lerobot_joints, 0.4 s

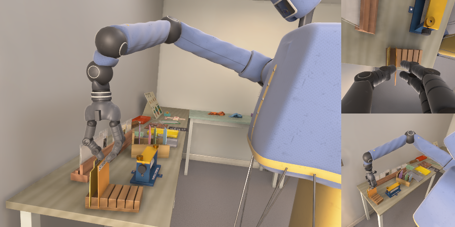R joints 109 -12 -110 84 -68 27 -9, 649 314 169, -9 -3 -100, -96 -27 10, 8, tips 0 -16 176, 15 15 178, -15 15 178. Torso joints 707. Camera 299 844 428, 25 -95 -17, -96 -27 9
{"j1.pos": 109.5, "j2.pos": -12.0, "j3.pos": -110.4, "j4.pos": 84.0, "j5.pos": -68.4, "j6.pos": 26.6, "j7.pos": -9.0, "grip.pos": 5, "thumb_x.pos": 0.0, "thumb_y.pos": -16.2, "thumb_z.pos": 176.4, "index_x.pos": 15.2, "index_y.pos": 14.7, "index_z.pos": 178.1, "middle_x.pos": -15.2, "middle_y.pos": 14.5, "middle_z.pos": 177.7, "t1.pos": 706.8}

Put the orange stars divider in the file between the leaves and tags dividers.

{"j1.pos": 108.8, "j2.pos": -12.0, "j3.pos": -110.8, "j4.pos": 84.0, "j5.pos": -68.0, "j6.pos": 25.9, "j7.pos": -9.0, "grip.pos": 5, "thumb_x.pos": 0.0, "thumb_y.pos": -16.1, "thumb_z.pos": 176.4, "index_x.pos": 15.2, "index_y.pos": 14.1, "index_z.pos": 178.2, "middle_x.pos": -15.2, "middle_y.pos": 15.5, "middle_z.pos": 177.6, "t1.pos": 706.9}
